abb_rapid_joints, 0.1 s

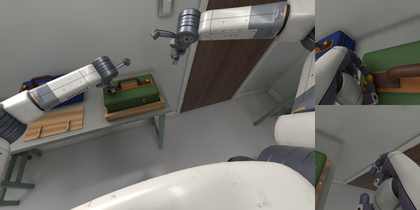R joints 115 50 -117 109 -115 68 -99, 591 -248 267, 0 0 -100, 96 -27 0, 23, tips 16 21 106, 17 73 108, 6 43 74, -10 41 66, -21 39 59. L joints 74 21 -83 88 38 -91 91, 633 76 144, 0 0 -100, -90 -43 0, 8, tips 19 -30 107, 18 -62 108, 7 -44 64, -10 -42 58, -22 -42 52. Torso joints 731. Base. Camera 120 -22 633, 56 -18 -81, -30 -95 0
T_ROB_R: MoveAbsJ [115.0,50.4,-116.8,108.8,-114.5,68.3,-99.5], vmax, fine, tool0;
T_ROB_R: g_MoveTo 22.6;
T_ROB_R: Set_thumb [16.2,20.7,106.2];
T_ROB_R: Set_index [16.8,73.4,108.1];
T_ROB_R: Set_middle [5.7,43.2,73.7];
T_ROB_R: Set_ring [-9.9,40.7,65.7];
T_ROB_R: Set_little [-20.9,38.6,59.3];
T_ROB_L: MoveAbsJ [74.0,21.0,-83.4,87.6,37.9,-90.8,91.1], vmax, fine, tool0;
T_ROB_L: g_MoveTo 7.8;
T_ROB_L: Set_thumb [19.2,-30.2,106.8];
T_ROB_L: Set_index [17.8,-61.9,108.3];
T_ROB_L: Set_middle [6.6,-44.2,64.5];
T_ROB_L: Set_ring [-10.4,-42.5,57.7];
T_ROB_L: Set_little [-21.9,-41.5,52.5];
Set_torso [730.9];
Set_base [0.0,0.0,0.0];

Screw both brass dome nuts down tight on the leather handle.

T_ROB_R: g_MoveTo 23.0;
T_ROB_R: Set_thumb [15.8,20.9,106.2];
T_ROB_R: Set_index [16.7,73.4,108.1];
T_ROB_R: Set_middle [5.7,43.2,73.8];
T_ROB_R: Set_ring [-9.9,40.9,66.1];
T_ROB_R: Set_little [-20.6,38.6,59.2];
T_ROB_L: MoveAbsJ [73.9,21.0,-83.5,87.6,37.9,-90.7,91.1], vmax, fine, tool0;
T_ROB_L: g_MoveTo 0.0;
T_ROB_L: Set_thumb [17.2,-44.2,99.8];
T_ROB_L: Set_index [20.8,-45.9,99.2];
T_ROB_L: Set_middle [6.6,-44.0,64.5];
T_ROB_L: Set_ring [-10.7,-42.6,57.6];
T_ROB_L: Set_little [-20.9,-41.3,51.9];
Set_base [0.0,-0.1,0.0];
